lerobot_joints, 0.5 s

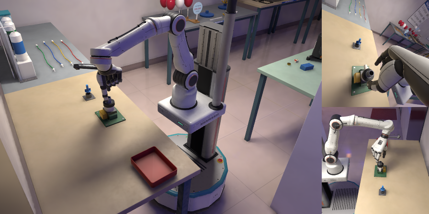R joints -2 13 90 -72 127 86, 518 -101 153, 0 1 -100, -64 -77 -1, 46, tips 21 20 176, 22 113 178, 9 62 105, -14 57 94, -30 55 85. Torso joints 404. Base. Camera 1058 938 866, -54 -62 -57, -76 65 1
{"j1.pos": -1.5, "j2.pos": 12.8, "j3.pos": 90.2, "j4.pos": -72.4, "j5.pos": 127.0, "j6.pos": 86.2, "grip.pos": 34, "thumb_x.pos": 21.3, "thumb_y.pos": 20.4, "thumb_z.pos": 176.4, "index_x.pos": 21.5, "index_y.pos": 113.1, "index_z.pos": 178.0, "middle_x.pos": 8.6, "middle_y.pos": 61.9, "middle_z.pos": 105.2, "ring_x.pos": -13.7, "ring_y.pos": 57.3, "ring_z.pos": 94.1, "little_x.pos": -30.2, "little_y.pos": 55.5, "little_z.pos": 84.5, "t1.pos": 403.6, "forward.pos": 0.0, "left.pos": 0.0, "turn_left.pos": 0.0}

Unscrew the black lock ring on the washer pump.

{"j1.pos": 0.2, "j2.pos": 16.5, "j3.pos": 92.2, "j4.pos": -66.6, "j5.pos": 123.7, "j6.pos": 96.9, "grip.pos": 34, "thumb_x.pos": 21.2, "thumb_y.pos": 20.3, "thumb_z.pos": 176.4, "index_x.pos": 21.4, "index_y.pos": 112.7, "index_z.pos": 178.1, "middle_x.pos": 8.6, "middle_y.pos": 61.3, "middle_z.pos": 105.9, "ring_x.pos": -14.3, "ring_y.pos": 57.3, "ring_z.pos": 94.1, "little_x.pos": -29.4, "little_y.pos": 55.5, "little_z.pos": 84.6, "t1.pos": 403.6, "forward.pos": 0.0, "left.pos": 0.1, "turn_left.pos": 0.0}
